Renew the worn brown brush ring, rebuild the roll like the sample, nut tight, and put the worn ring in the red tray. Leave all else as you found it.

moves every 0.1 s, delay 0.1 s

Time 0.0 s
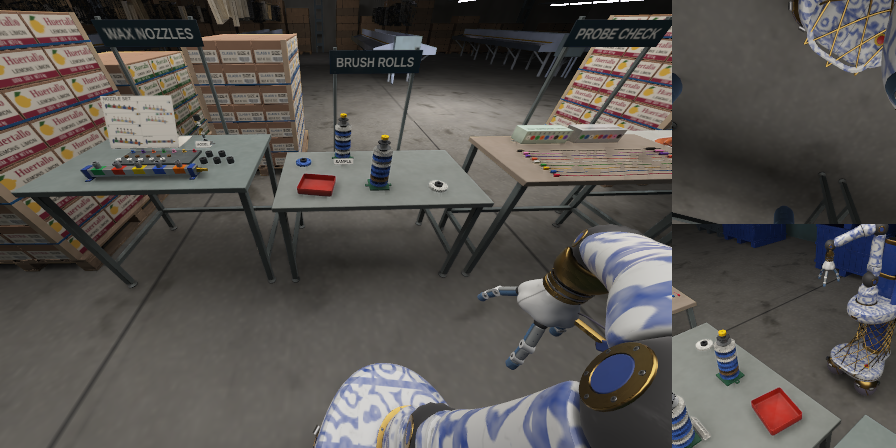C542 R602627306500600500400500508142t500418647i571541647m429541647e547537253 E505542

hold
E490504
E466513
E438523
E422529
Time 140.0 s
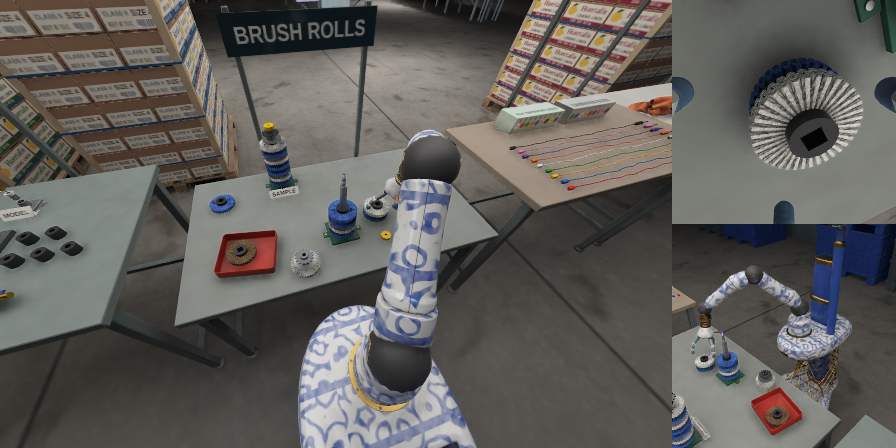C550 R555665412480596518429473566132t500426647i564537647m436537646e545562334 E483550

hold
R499508500500503500500
R499517500500504500500
R499520500500503500500
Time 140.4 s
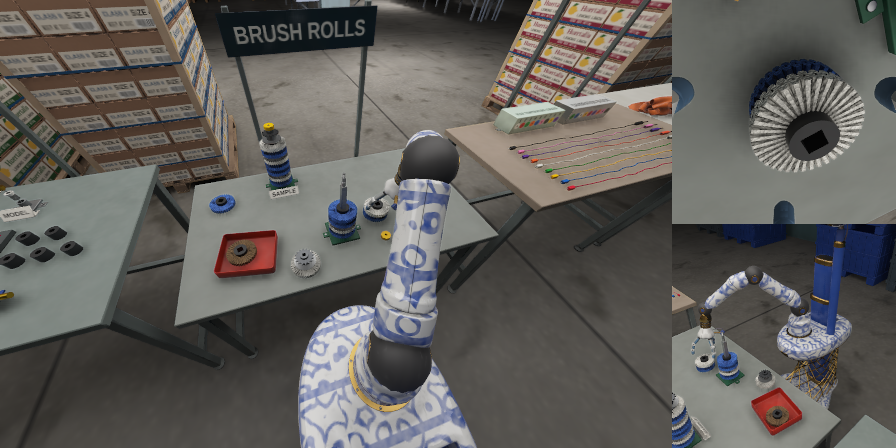C550 R555667412481596519431473568132t500426647i564537647m436537646e544563336 E483550

R500517500
R500510500
R500503500
hold
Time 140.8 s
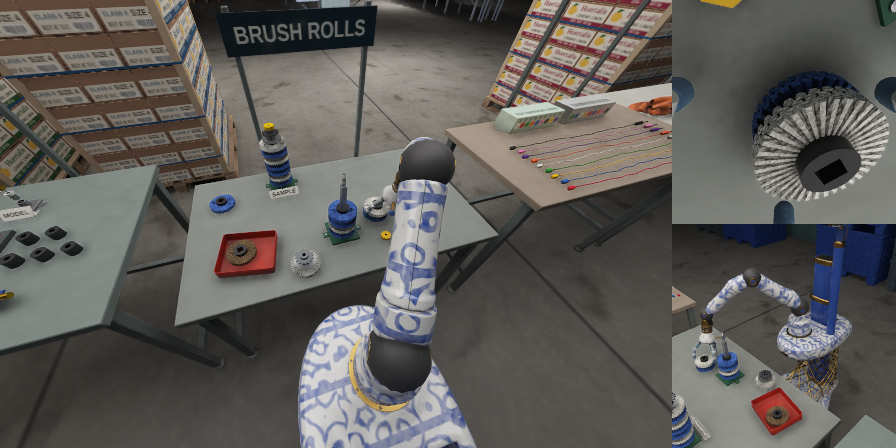C550 R555674412481596519432473569132t500426647i564537647m436537646e545566337 E483550

hold
R500503500t500503500i498498500m503498500
R500507500t500508500i493496500m508496500e498504503
Rt500511500i490494500m511494500e497503503
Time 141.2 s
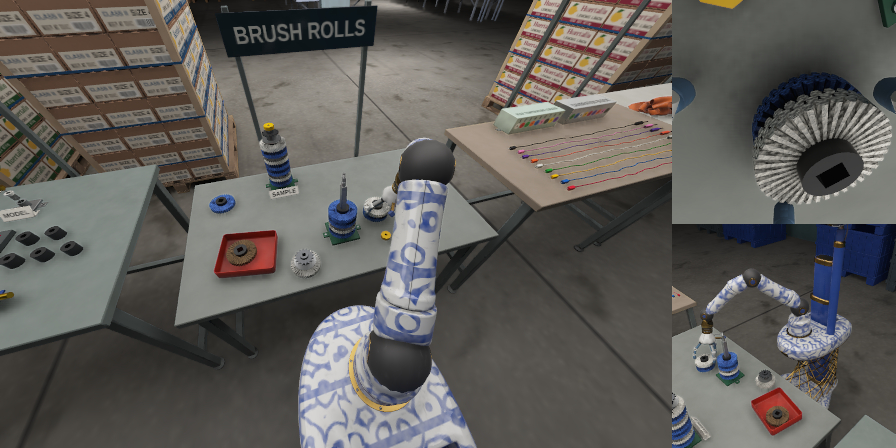C550 R554675412481596519432473569121t500432647i560535647m441534646e545566338 E483550

Rt500509500i490494500m510494500
Rt500506500i501501500m499501500
R500500500t500505500
Rt500495500i492498501m508497501
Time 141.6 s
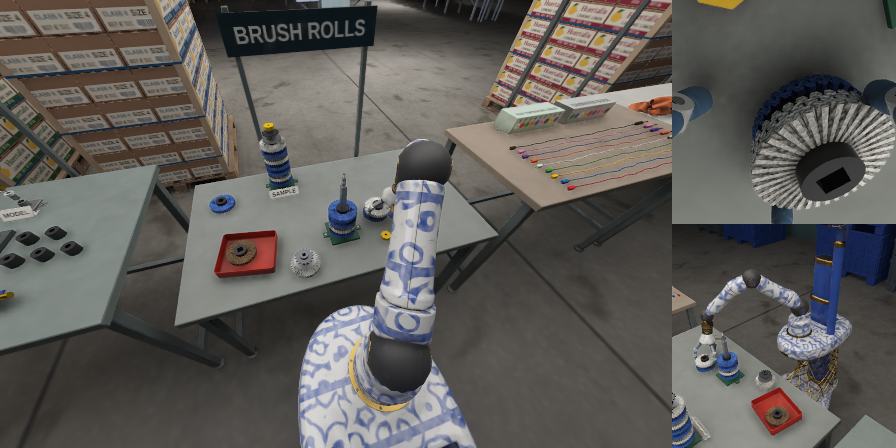C550 R555675412481596519432473569116t500440647i560534646m441533646e544566338 E483550

Rt500499501i484492501m516492501
Rt500506502i478488501m522488501
Rt500509501i478489501m522489500
hold
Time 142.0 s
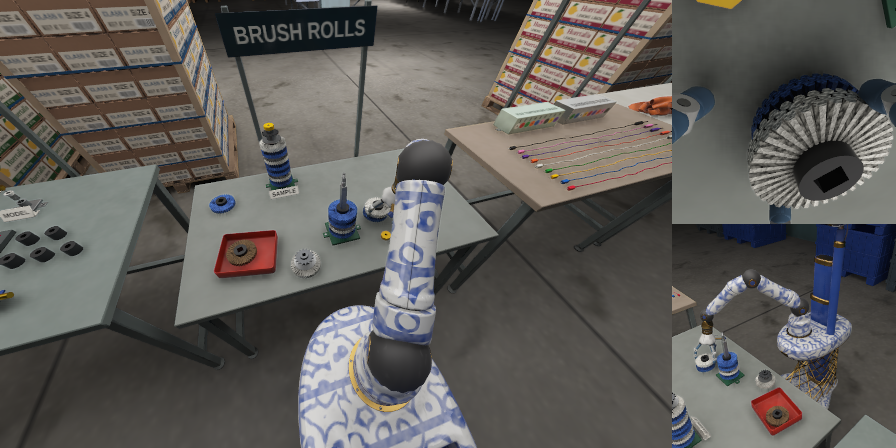C550 R554675412481596519432473569106t500444648i558527647m443527646e544566338 E483550

R500500500t500503500
R500493499
R501483499
R500470500
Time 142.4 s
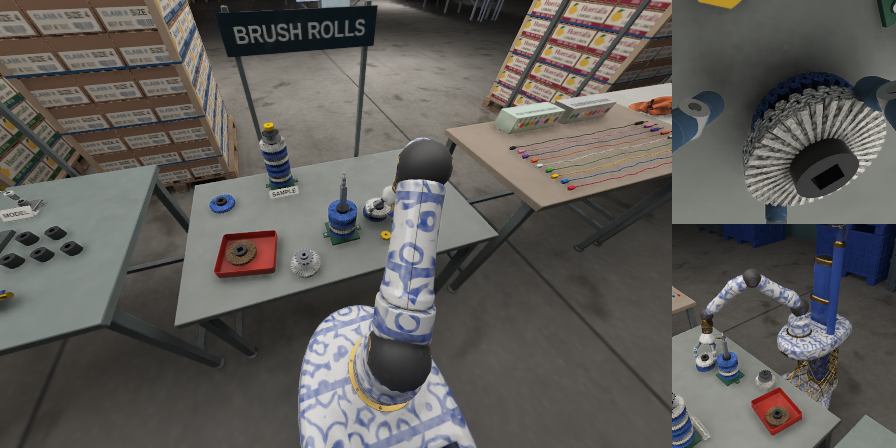C550 R555670412481596519433473569103t500446648i558525647m443524646e544565337 E483550

R500460501501499500500
R500453500501499501500
R500450500
R500449500
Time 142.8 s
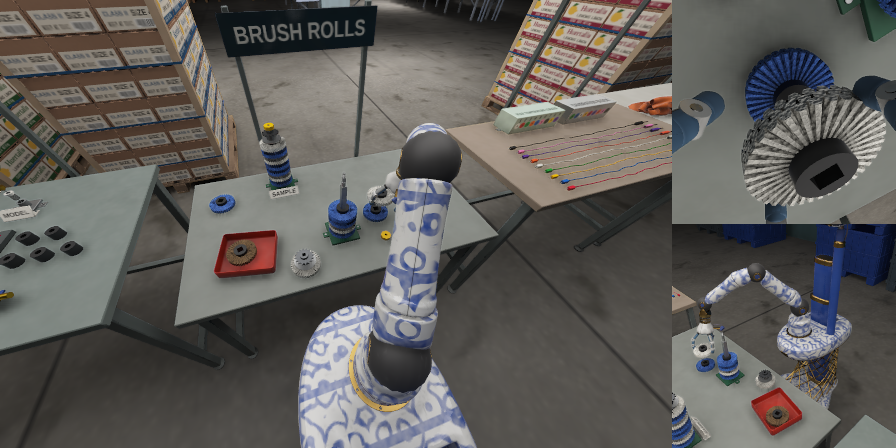C550 R555652412480596520432472568103t500446648i558525647m443524646e542557330 E483550

R500448500500499500500
R500448500
R500448500500499501500
R498449499
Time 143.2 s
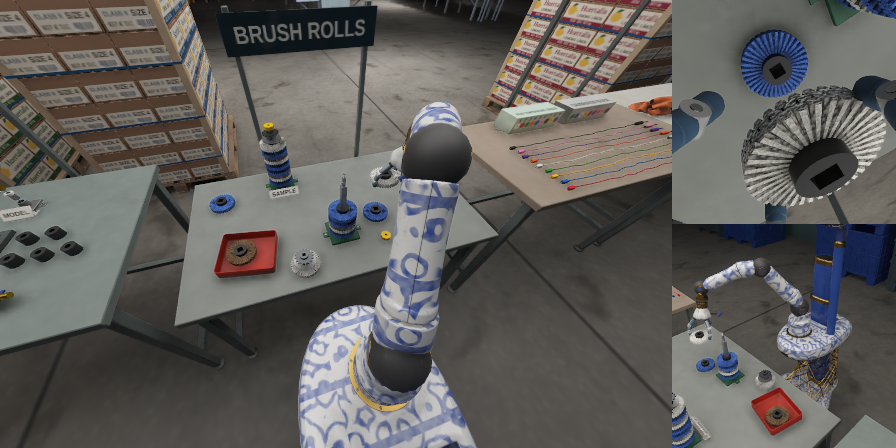C550 R554629412480596520431472567103t500446648i558525647m443524646e541552324 E483550

R496449497
R489451493501499501500
R482457489
R472472482
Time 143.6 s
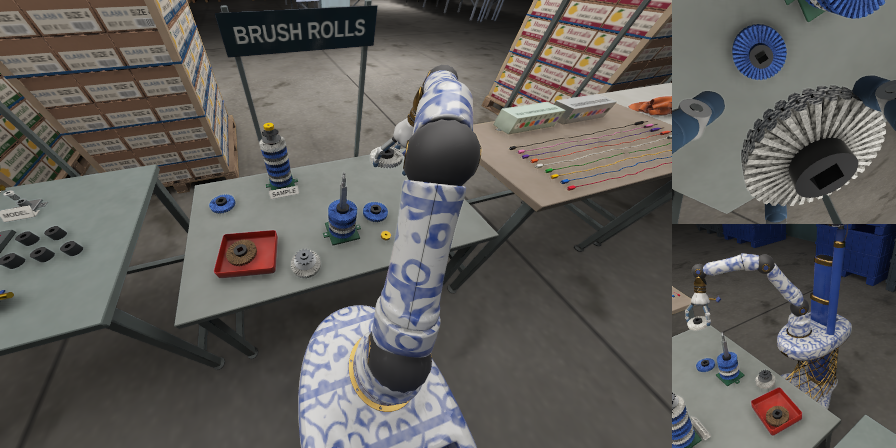C550 R550607409479596521431470566103t500446648i558525647m443524646e539547318 E483550

R462487477
R456496473500499501500
R456500473
R458501474500499501500
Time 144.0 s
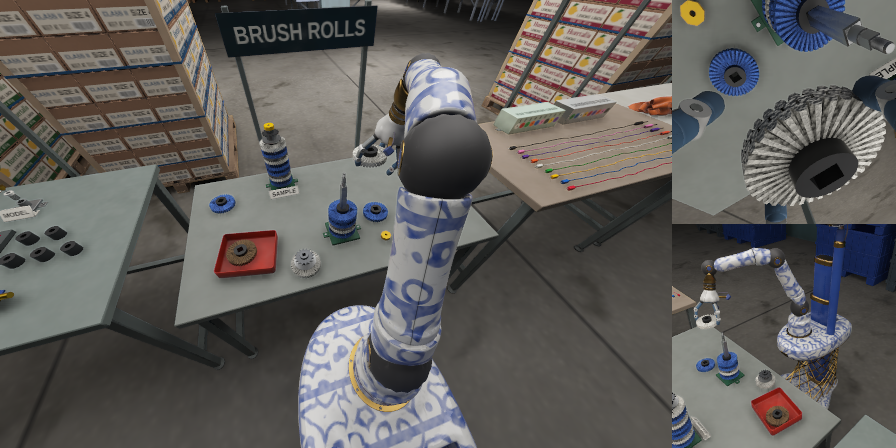C550 R529605396478595521431470566103t500446648i558525647m443524646e534540304 E483550

R461501475
R469501480
R478500486
R489500493
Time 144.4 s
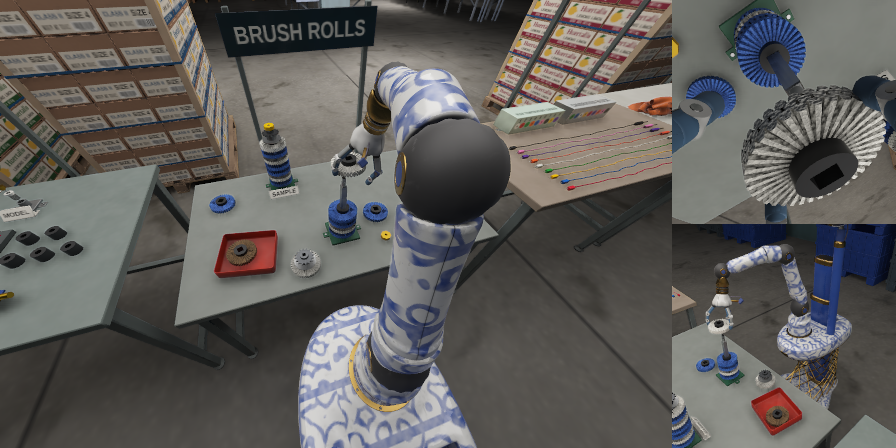C550 R517605388478595521431469565103t500446648i558525647m443524646e531537295 E483550

hold
R500500500
hold
R500501500
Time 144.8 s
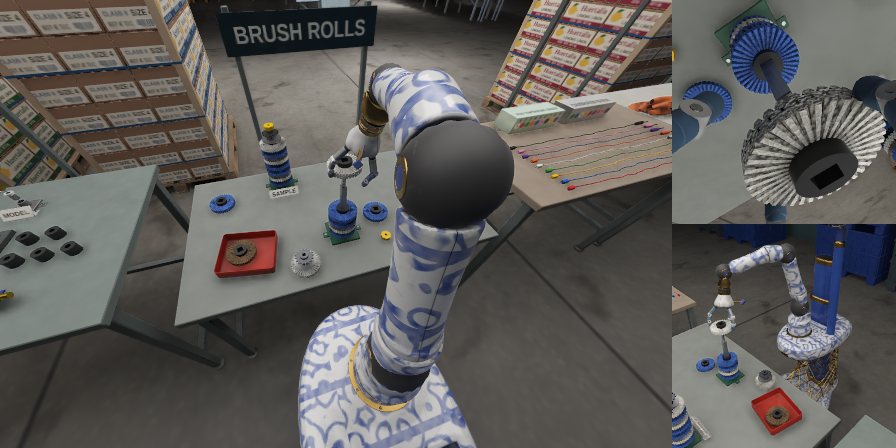C550 R517605388478595521431469565103t500446648i558525647m443524646e531537294 E483550

R500509501502499502500
R500519502503499503500
R500525502
R500527501
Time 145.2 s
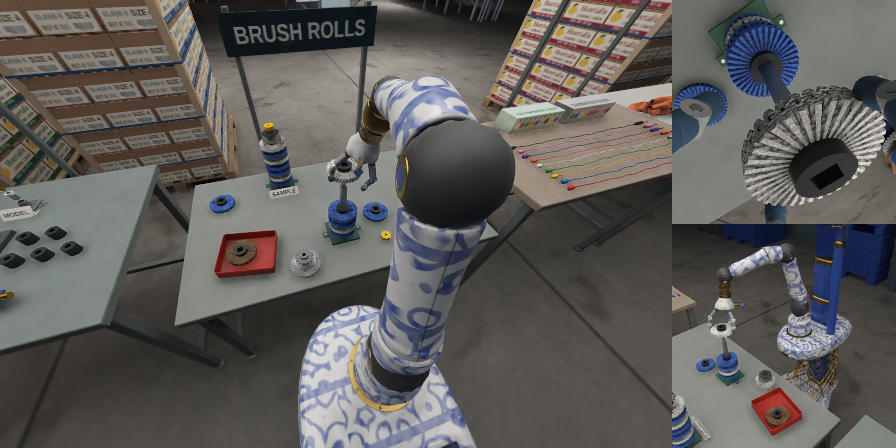C550 R517614389475594523431466564103t500446648i558525647m443524646e531537295 E483550

R500524500
R501520499
R500517500
R500516500501500501500
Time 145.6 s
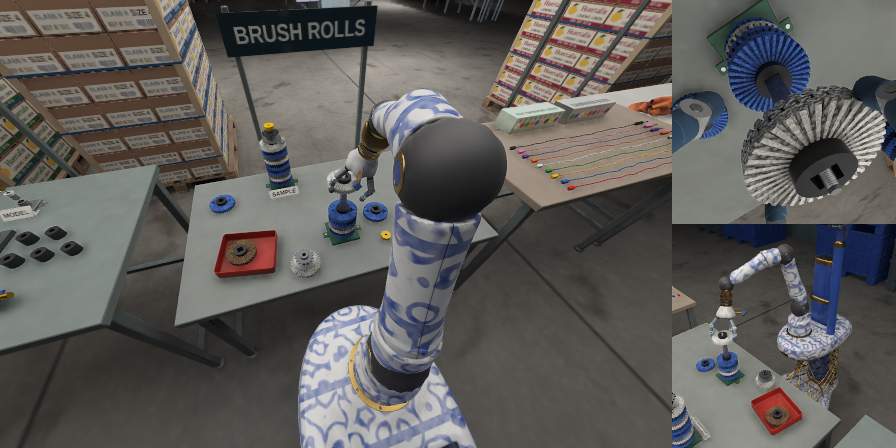C550 R517622389475594523431466564103t500446648i558525647m443524646e531538297 E483550

R500521500502500502500
R501528499502500503500
R501533499502500503500
R500535500502500502500
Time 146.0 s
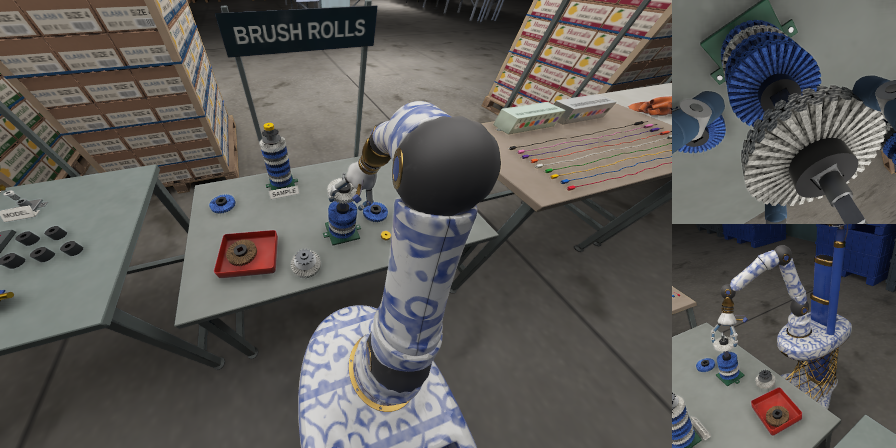C550 R517636389471592526432461563103t500446648i558525647m443524646e532539301 E483550

R500532500
R500528499
R500519499
R500511500
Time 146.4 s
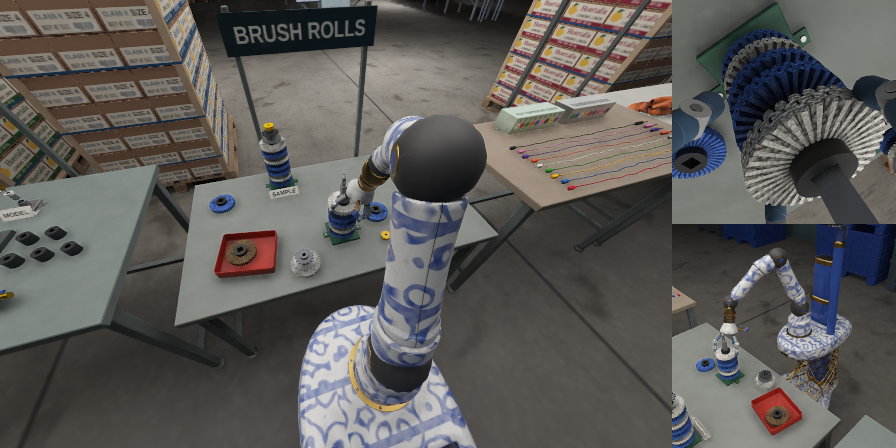C550 R516647389471592526433461562103t500446648i558525647m443524646e532541306 E483550

R501505500
hold
hold
R500500500500501500500i479495501m520495501
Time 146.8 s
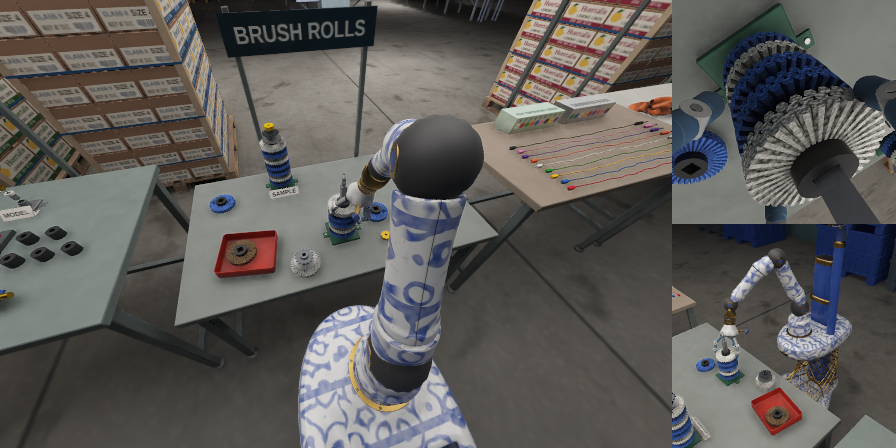C550 R517648389471592527433460562103t500446648i558525647m443524646e532541307 E483550

R500499500499502500500t500495500i485498501m514499502
Rt500486499i497505501m502506502
Rt500482498i506510500m493511500
Rt500486498i507511499m493511499
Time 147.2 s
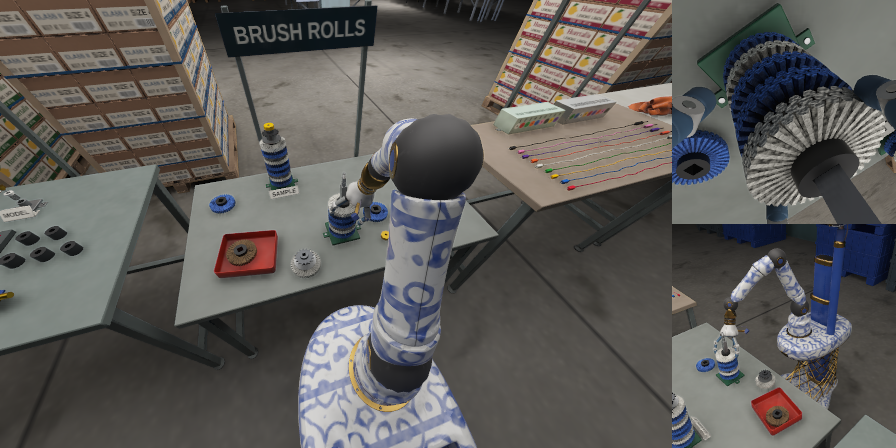C550 R517647389471592527434461564122t500430647i562531647m440532647e532541307 E483550

Ri507509499m493509499
Ri502505500m497504500
R500498499t500499500i500502500m500501500
R501490498i498500500
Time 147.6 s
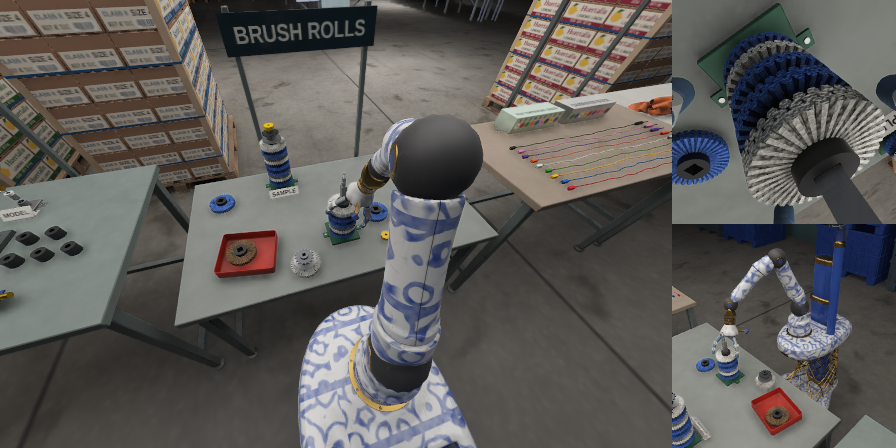C550 R517647389471592526434461564134t500426646i565538647m435538647e532541307 E483550

R505482495
R519481489
R533485488
R539491504
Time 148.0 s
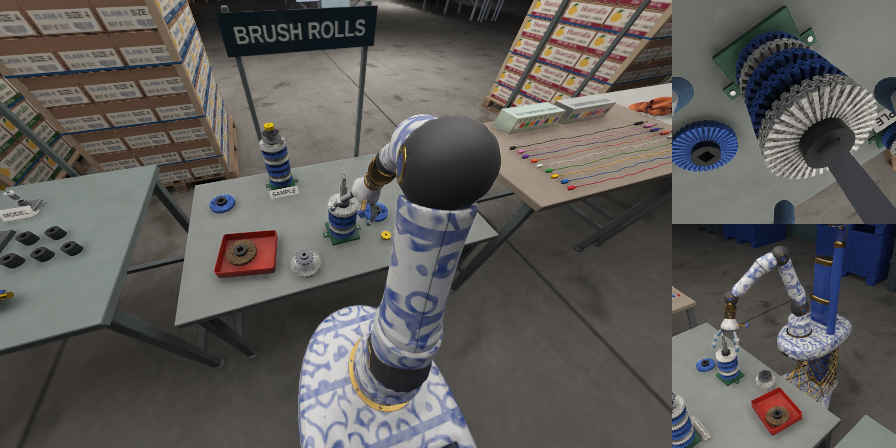C550 R525640385471592527434461564132t500426646i564537647m436537647e534539300 E483550

R539496523
R538499535e508514532
R537500537
R535503537
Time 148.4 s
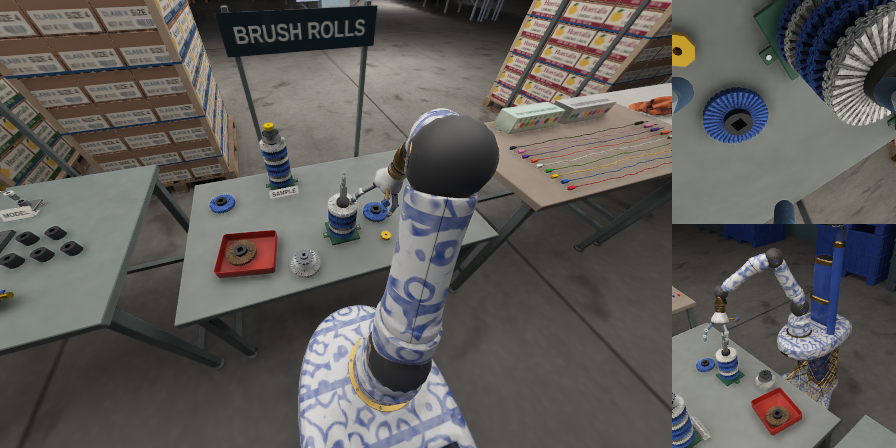C550 R542639398471592526434461564132t500426646i564537647m436537647e538544312 E483550

R534508536
R526521528499501498500
R516534519496501495500
R509538511493500491500
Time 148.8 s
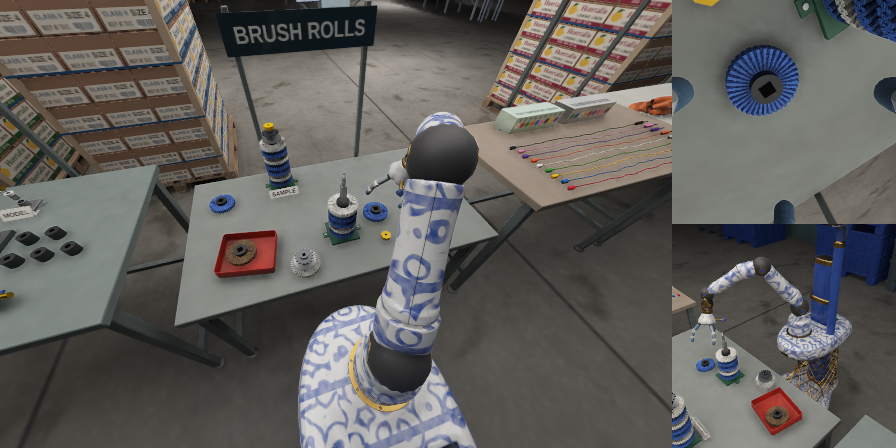C550 R553648410474594522433466565132t500426646i564537647m436537647e543555327 E483550

R504537507491499488500
R500536504489500486500
R498536502489500486500
R498530501491500489500
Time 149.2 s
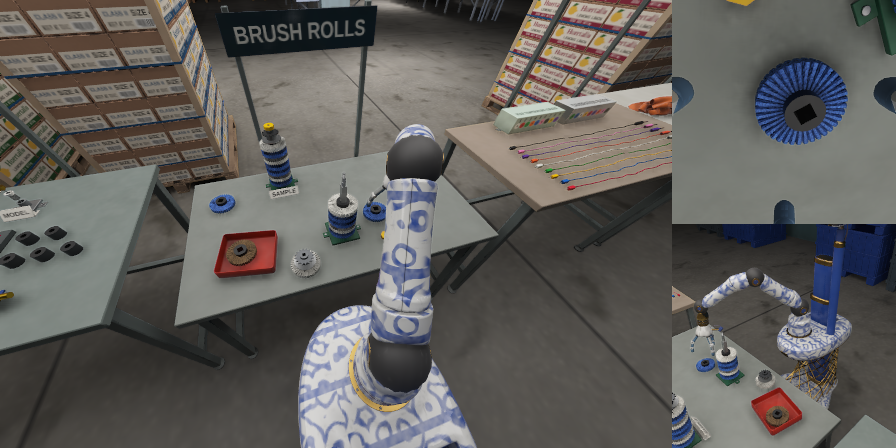C550 R555664412492599507428490568132t500426646i564537647m436537647e537566338 E483550

R499522501493500491500
R500511501
R499503500
R500500499500500500500
